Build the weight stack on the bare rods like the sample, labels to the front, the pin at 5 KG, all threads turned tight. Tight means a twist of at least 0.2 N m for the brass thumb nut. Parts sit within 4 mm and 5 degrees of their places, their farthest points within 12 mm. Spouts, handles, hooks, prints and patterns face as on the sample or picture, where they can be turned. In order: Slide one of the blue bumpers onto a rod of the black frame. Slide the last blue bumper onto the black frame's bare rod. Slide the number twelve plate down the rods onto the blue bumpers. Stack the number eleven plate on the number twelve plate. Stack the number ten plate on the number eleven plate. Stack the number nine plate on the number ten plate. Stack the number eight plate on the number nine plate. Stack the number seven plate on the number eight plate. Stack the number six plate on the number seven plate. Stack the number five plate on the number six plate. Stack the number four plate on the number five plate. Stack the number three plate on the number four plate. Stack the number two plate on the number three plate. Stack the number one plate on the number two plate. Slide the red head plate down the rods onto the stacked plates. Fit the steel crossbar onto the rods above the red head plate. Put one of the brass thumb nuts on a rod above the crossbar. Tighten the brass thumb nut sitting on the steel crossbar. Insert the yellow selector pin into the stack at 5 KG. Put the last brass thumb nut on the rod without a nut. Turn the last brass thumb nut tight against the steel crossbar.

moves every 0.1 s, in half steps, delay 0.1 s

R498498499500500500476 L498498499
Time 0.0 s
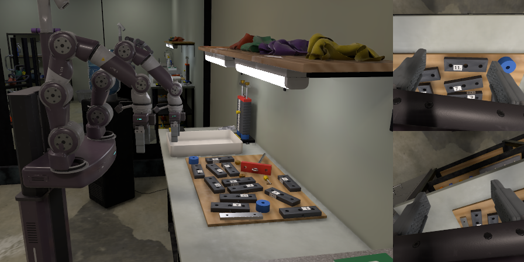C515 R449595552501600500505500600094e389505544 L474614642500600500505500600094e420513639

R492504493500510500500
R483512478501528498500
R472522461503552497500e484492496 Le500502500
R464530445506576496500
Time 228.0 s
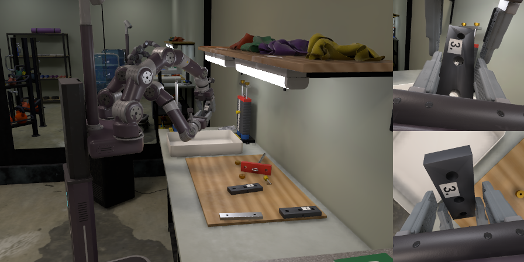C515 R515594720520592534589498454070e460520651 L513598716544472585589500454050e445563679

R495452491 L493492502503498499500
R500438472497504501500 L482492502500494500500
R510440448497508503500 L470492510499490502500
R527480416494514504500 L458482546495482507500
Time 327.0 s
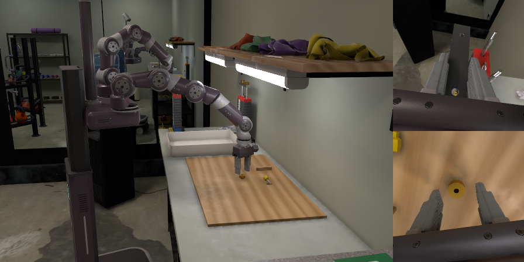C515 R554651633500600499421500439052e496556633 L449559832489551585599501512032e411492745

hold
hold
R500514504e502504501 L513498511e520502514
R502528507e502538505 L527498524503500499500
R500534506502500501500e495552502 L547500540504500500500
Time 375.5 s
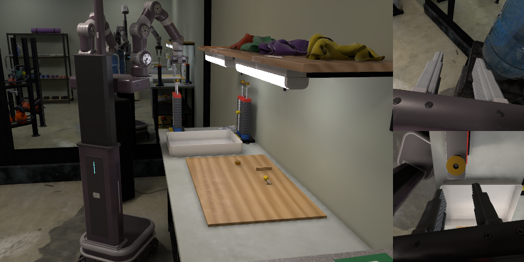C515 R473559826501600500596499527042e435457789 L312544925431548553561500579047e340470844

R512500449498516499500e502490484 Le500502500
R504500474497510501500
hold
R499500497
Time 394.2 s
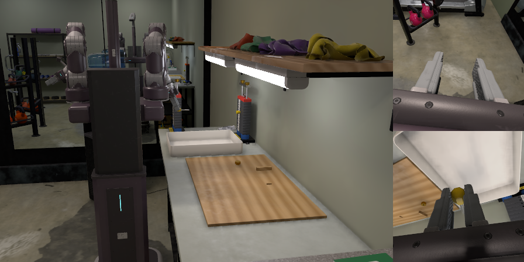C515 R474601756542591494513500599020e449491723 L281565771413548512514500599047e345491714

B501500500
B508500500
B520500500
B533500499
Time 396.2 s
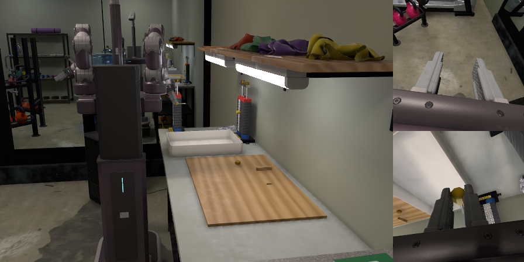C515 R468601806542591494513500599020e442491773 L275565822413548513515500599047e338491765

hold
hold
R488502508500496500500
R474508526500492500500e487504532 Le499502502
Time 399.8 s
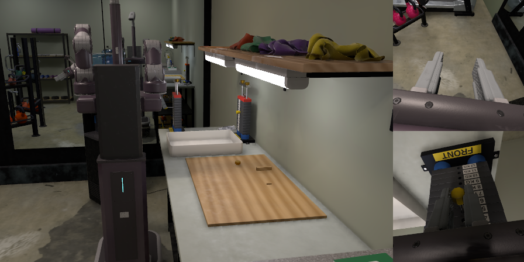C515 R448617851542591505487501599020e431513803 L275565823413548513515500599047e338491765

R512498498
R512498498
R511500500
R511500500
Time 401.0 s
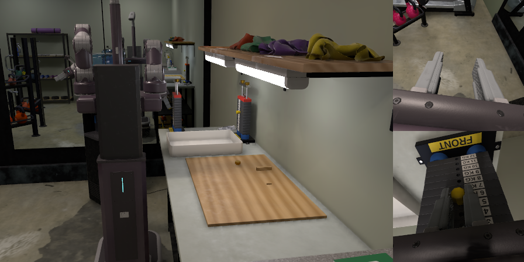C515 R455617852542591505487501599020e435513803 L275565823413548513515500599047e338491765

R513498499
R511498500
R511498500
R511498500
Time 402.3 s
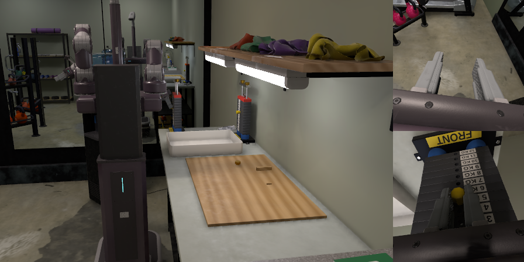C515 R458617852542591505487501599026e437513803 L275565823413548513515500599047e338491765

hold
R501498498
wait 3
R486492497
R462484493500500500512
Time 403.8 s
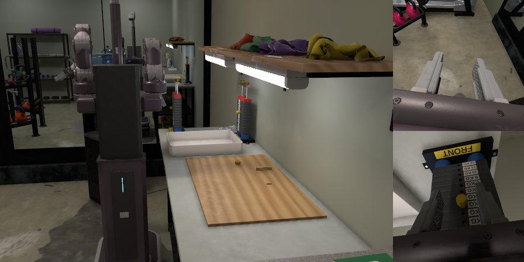C515 R446613851542591505487501599050e430511801 L275565823413548513515500599047e338491765

B487507500
B474514500
B462521501
R494492487503500499500 B453525501
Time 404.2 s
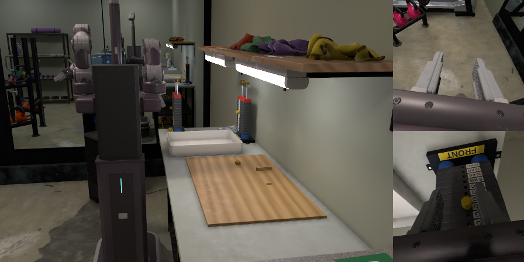C515 R444614844541591504487501599050e426510790 L273565816413548512515501599047e334491754

B448528501
B447529501
B450527500
R502502505 B456523500
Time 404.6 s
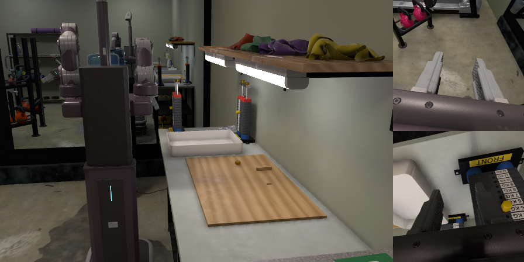C515 R433612819542591506487500599050e417511767 L262565790413548513514500599047e325491731

B466518500
B478512501
hold
hold
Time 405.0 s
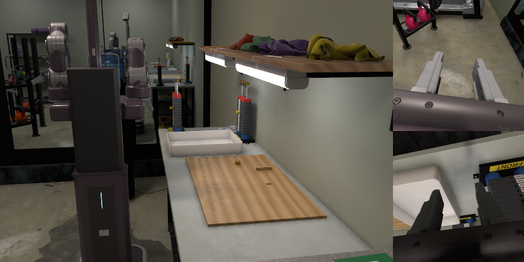C515 R428612805542591506487500599050e413511757 L257565776413548513514500599047e321492720

hold
hold
hold
hold
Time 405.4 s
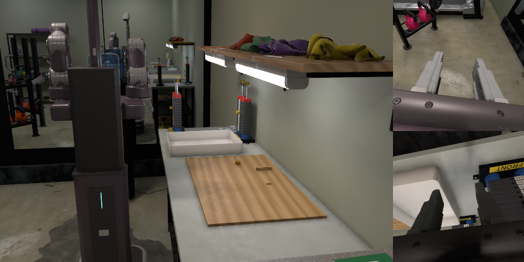C515 R429613808542591505487501599050e413511757 L258565779413548512514501599047e321491721

hold
hold
hold
R516498483495496502500
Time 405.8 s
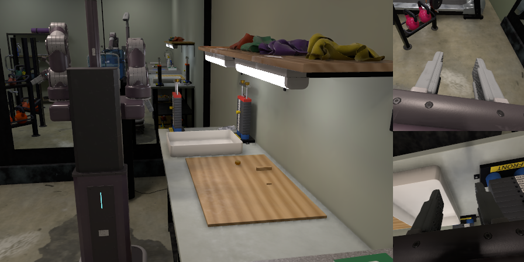C515 R428613806542591505487500599050e413511757 L257565777413548512514500599047e321492721

R530494458490490503500
R547490430483482504500
R564488409478476506500
R575488398473472509500
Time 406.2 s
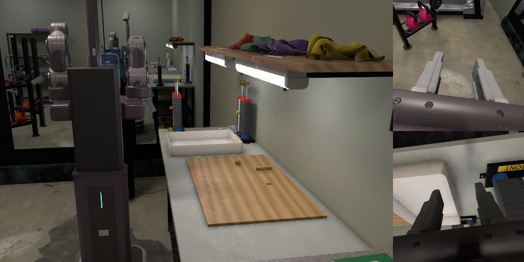C515 R436612796540592501477509597050e419504752 L257565778413548512514500599047e321491721

R577492393472470510500
R578496391472468510500
R576498390473468513500
R576502390476466516500
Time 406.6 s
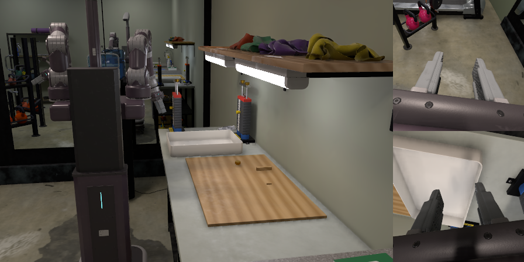C515 R453611775534594492454524586050e431497744 L258565778413548512514500599047e321492721

R578504391478466517500
R579506394480464518500
R578508395482462519500
R579512398486460520500
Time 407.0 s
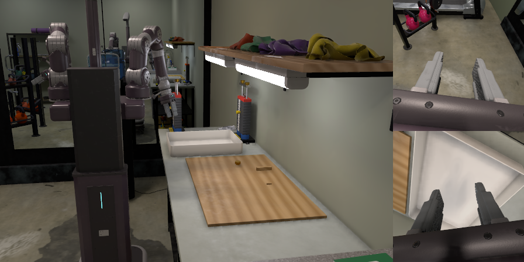C515 R470612752524596485431528566050e446494736 L258565778413548512514500599047e321492721

R581514399487460521500
R582514401489458522500
R584516402492456520500
R589520406496456520500
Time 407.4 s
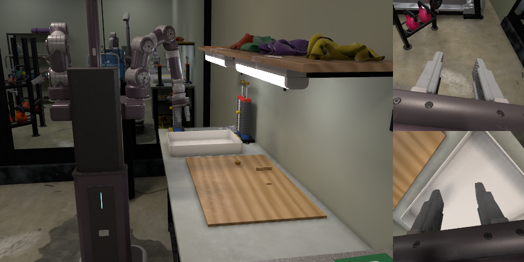C515 R488616732513598482410519539050e466495727 L258565778413548512514500599047e321492721

R592520410500456517500
R595522413502456516500
R598524416503456514500
R600528417504454512500
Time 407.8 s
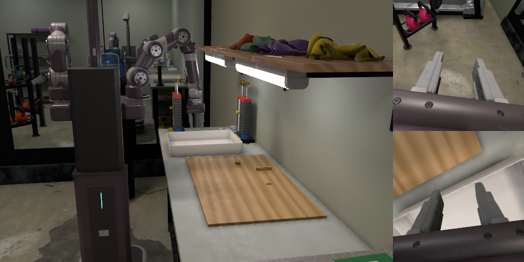C515 R507621713504599486401506508050e485500713 L258565778413548512514500599047e321492721

R603528420506454511500
R604530423508454507500
R602534427509456506500
R604538427509456504500
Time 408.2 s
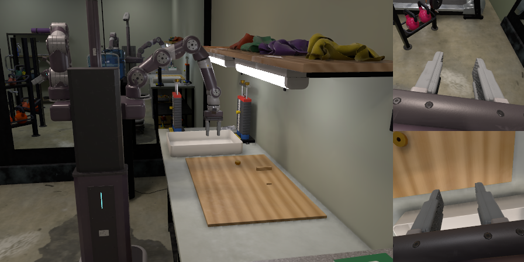C515 R529628697499600491403497475050e496512699 L258565778413548512514500599047e321492721

R605540432511458500500
R601544435510460497500
R591550439508464497500
R564562459505474498500
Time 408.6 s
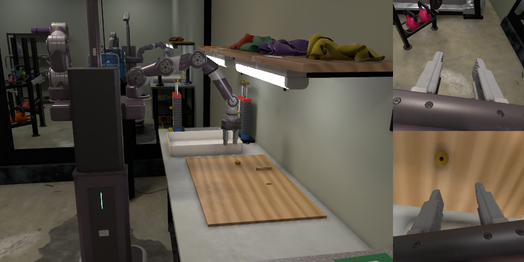C515 R548635685498600497413497450050e501528691 L258565778413548512514500599047e321492721

R534570479503486497500
R514564493501494496500
R503548497
R500526500
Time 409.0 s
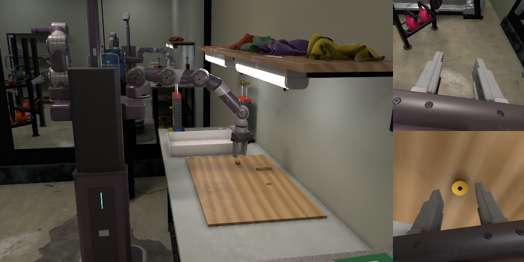C515 R557650679499600500421499439050e504551686 L258565777413548512514500599047e321492721

hold
hold
hold
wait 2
R496498500
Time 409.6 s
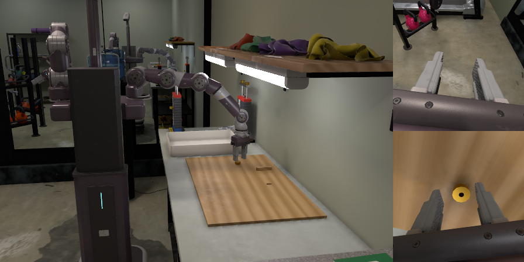C515 R557652679500600500420500439050e503552686 L258565778413548512514500599047e321492721

hold
R497496501
hold
hold
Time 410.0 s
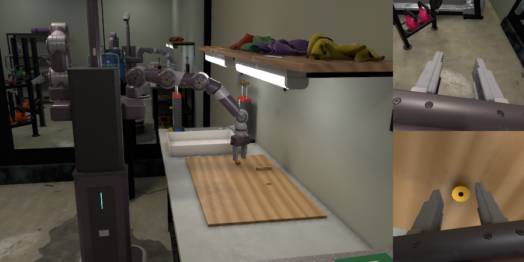C515 R557652679500600500420500439050e503552687 L258565777413548512514500599047e321492721

R491510505
R486522507
R487528506
R492524503
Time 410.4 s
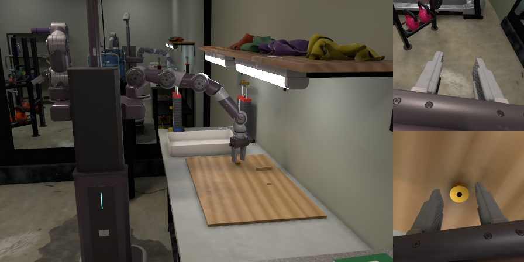C515 R555656680500600500420500440050e503554687 L258565778413548512514500599047e321492721

R497514501
hold
hold
R497498501
R497498501498500499460
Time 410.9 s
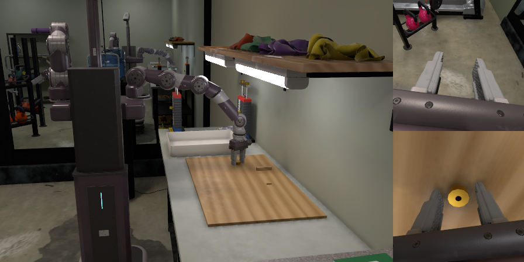C515 R555658680500600500420500439050e503556687 L258565778413548512514500599047e321492721

R498498499500500500460
R498498499501500498460
R498498499
R498494499
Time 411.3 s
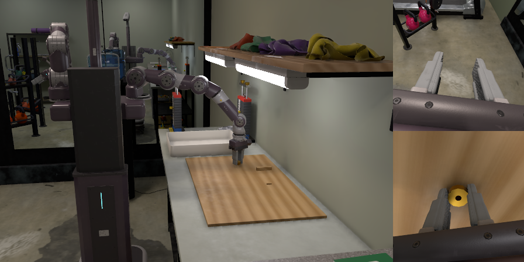C515 R555658680500600500420500439029e503555687 L258565778413548512514500599047e321492721

R498474499
R500452500
R497442501
R497448501
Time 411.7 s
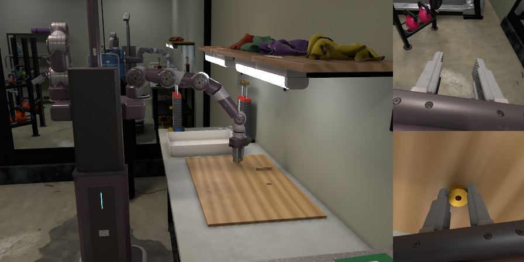C515 R556652680501600500420501439029e504547687 L258565778413548512514500599047e321492721

R497468501
L498500499
R498498499
hold
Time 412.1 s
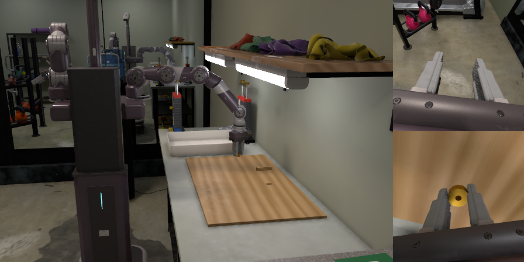C515 R555647681501600500420500439029e504544687 L258565777413548512514500599047e321492721

R498496499
hold
hold
hold
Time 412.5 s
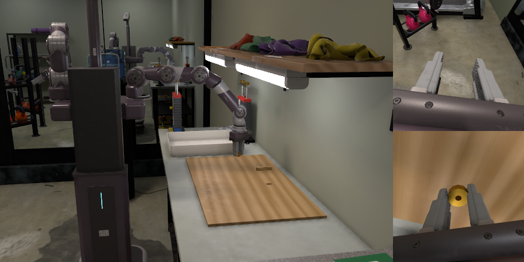C515 R555647680501600500420500439029e504544687 L258565777413548512514500599047e321492721

hold
R485484505500498500500
R469468513500496500500
R449450525500494500500
R431442533499490502500
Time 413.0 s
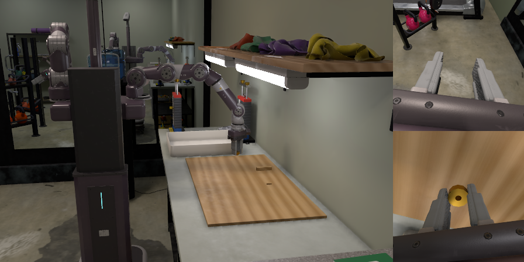C515 R553644682501600500421501438029e503538688 L258565777413548512514500599047e321492721

R415442541499488502500
R402450547501488503500
R394462550501486503500
R391472551501486503500
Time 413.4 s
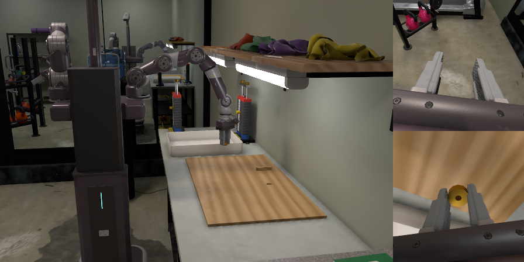C515 R533632691501600500427501431029e496514694 L258565777413548512514500599047e321492721

R391486551501486503500
R391500551501486503500
R400516546499488502500
R414526539500488500500
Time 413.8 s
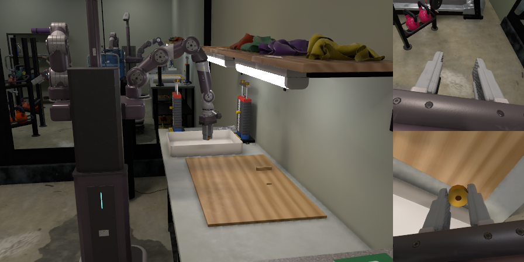C515 R510631702501600500435500424029e491507702 L258565778413548512514500599047e321492721

R435526528502492501500
R457520517500494500500
R477512508
hold
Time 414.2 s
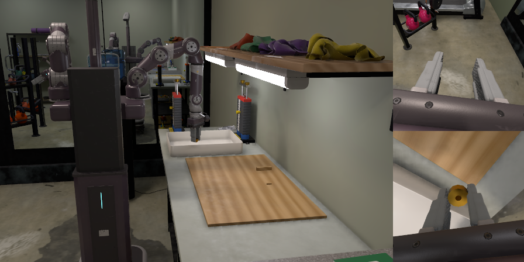C515 R498636707501600500439500421029e492510706 L258565778413548512514500599047e321492721

hold
hold
hold
hold
R499500497
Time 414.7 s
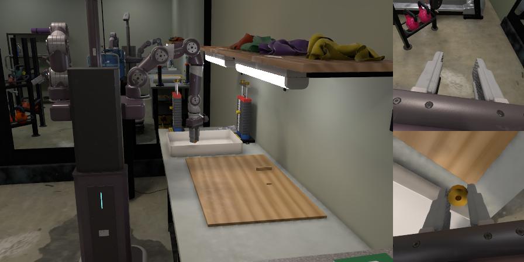C515 R498636707501600500439500421029e492510706 L258565778413548512514500599047e321492721

hold
hold
hold
R498496499
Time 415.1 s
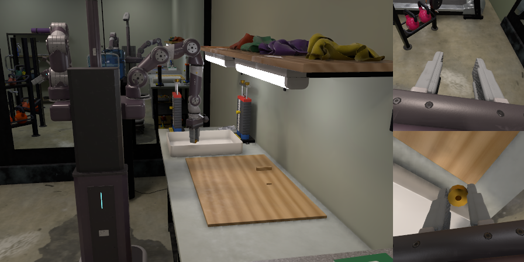C515 R498637707501600500439500421029e492510706 L258565778413548512514500599047e321492721

R498488499e504490501 L496490499e499492497
R498472499e506476502 L498474499e499476497
R498458499e504460500 L498458499e499456502
R498448499e503450499 L499450497e499448502
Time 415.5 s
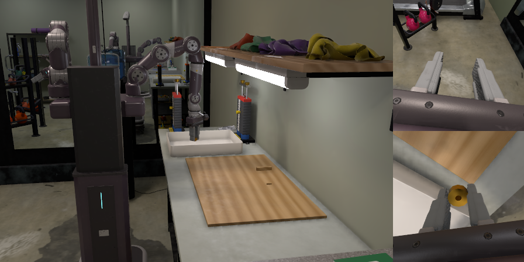C515 R498632707501600500439500421029e493505707 L258560778413548512514500599047e321487721

R498442499e498444499 L496444499e501446498
R498442499e496446499 L496444499e501448496
R498450499e498452499 L496452499e500452500
R498462499e504464500 L498464499e499460504
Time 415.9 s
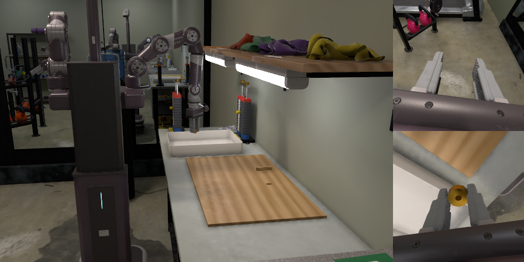C515 R498620707501600500439500421029e492494707 L258548778413548512514500599047e321475720

R498480499e506482500 L498482499e499476504
hold
hold
hold
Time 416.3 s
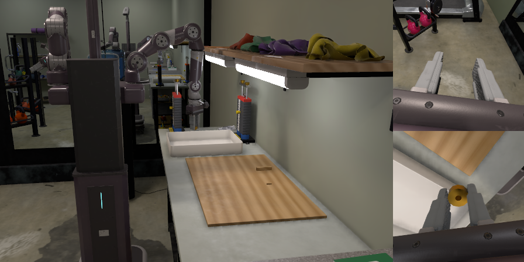C515 R499618707501600500439500421029e493492707 L258546778413548512514500599047e321473721

hold
hold
B505499500
B515496500
B529493500
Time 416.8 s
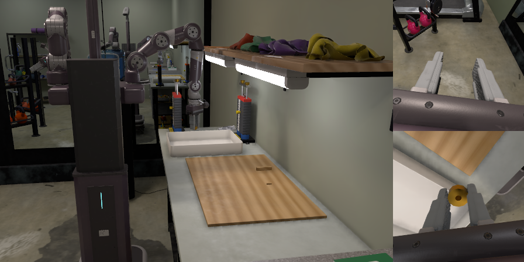C515 R499618708501600500439500421029e493491709 L258546778413548513514500599047e321473723

B541490500
B551487499
B557486499
R499498502499500502500 B559485499
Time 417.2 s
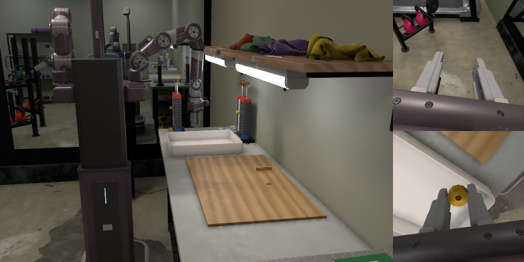C515 R501618727501600500439500421029e496492730 L260546798413548513515500599047e324473745

B558486500
B553487500
B544489500
B532492500
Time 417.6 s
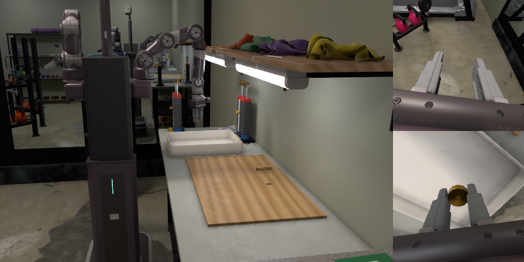C515 R504618752500600499439499421029e498491753 L263546823413548512515501599047e327473767

B519495500
hold
hold
L497496490 B500500500
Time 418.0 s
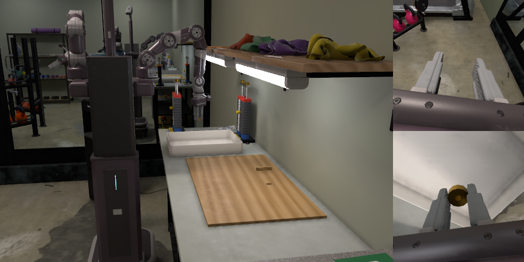C515 R504618759500600499439499421029e499491757 L264546830413548512514501599047e327472772

B502500500
B504499500
R499500508 B505499500
B506499500
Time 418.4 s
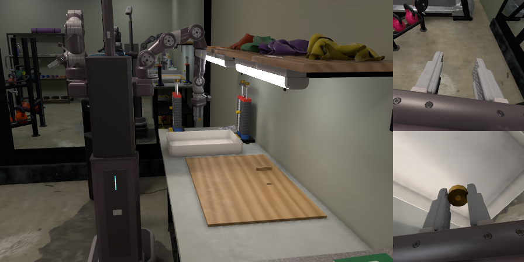C515 R504618759500600500439500421029e499491759 L264546830413548513515500599047e327473774

B506499500
B507498500
B507498500
B508498499
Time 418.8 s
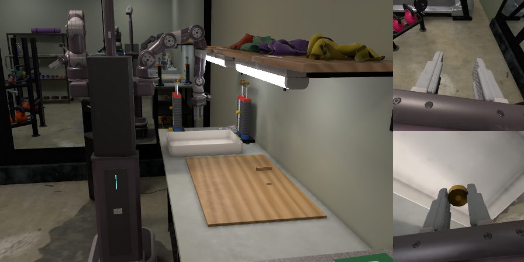C515 R505618762500600500439500421029e499491762 L264546833413548513515500599047e328473777

B509498499
B509498500
B510498500
B510497500
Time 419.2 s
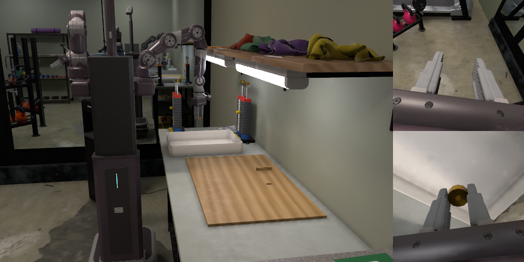C515 R505618765500600500439500421029e500491765 L265546837413548513515500599047e328473780

B510497500
B510497500
B511498500
B511498500
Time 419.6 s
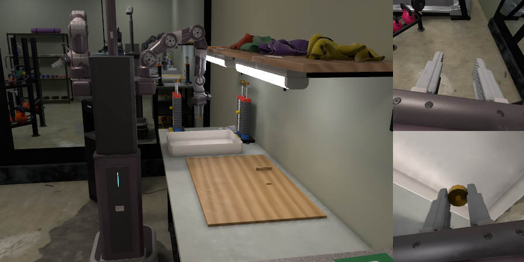C515 R506618770500600500439500421029e500491770 L266546842413548513515500599047e329473785

B511497500
B510497500
B510497500
B510498500
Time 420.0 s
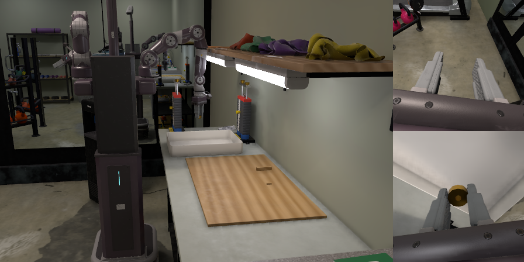C515 R506618775500600500439500421029e501491775 L266546847413548513515500599047e329473790

B510498500
B509498500
B509497500
B509498500
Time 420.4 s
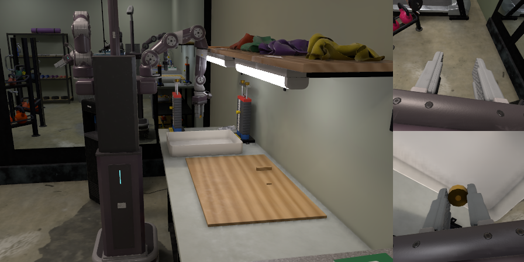C515 R507618779500600500439500421029e501491779 L266546851413548513515500599047e330473794

B508498500
B507498500
B506498500
B505499500
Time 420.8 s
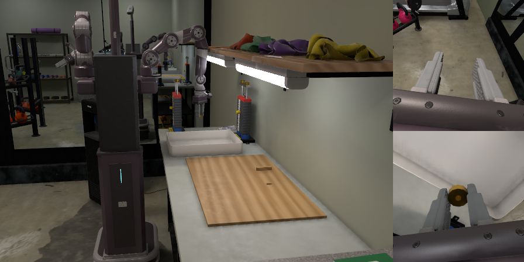C515 R507618783500600500439500421029e502491782 L267546854413548513515500599047e330473797

B504499500
B503499500
B503500500
hold
